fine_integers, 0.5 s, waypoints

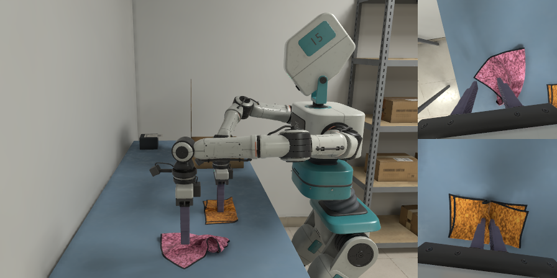R 450 93 14, 0 0 -100, 3 -100 0, 12. L 571 429 83, 0 0 -100, 2 -100 0, 55. Base. Camera 528 1413 611, -2 -97 -24, -100 2 0
45036,9316,1404,-31403,-442,-1,1197,57123,42930,8304,-31406,-354,38,5524,0,0,0

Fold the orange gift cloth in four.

45001,9311,1629,-31395,-414,-44,696,57141,42928,8290,-31406,-354,43,5524,-1,-2,-2
